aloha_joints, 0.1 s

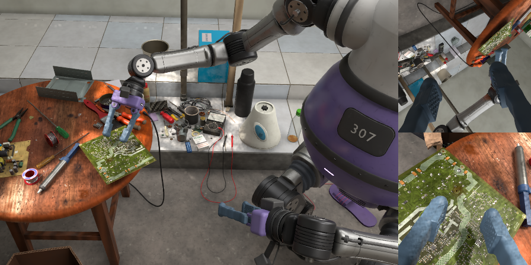R joints -13 40 27 87 81 -57 125, 456 -553 70, 73 28 -63, 37 -93 1, 39. L joints 28 5 -44 89 67 -65 98, 435 -121 121, -4 -86 -51, 85 -30 44, 56. Torso joints 10. Camera 867 162 835, -53 -50 -69, -71 71 3
[0.485, 0.091, -0.763, 1.552, 1.172, -1.130, 1.707, 0.56, -0.225, 0.699, 0.465, 1.517, 1.412, -1.002, 2.173, 0.39, 0.010]

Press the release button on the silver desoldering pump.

[0.504, 0.018, -0.817, 1.497, 1.074, -1.050, 1.661, 0.50, -0.025, 0.775, 0.327, 1.324, 1.356, -1.028, 2.207, 0.31, 0.010]
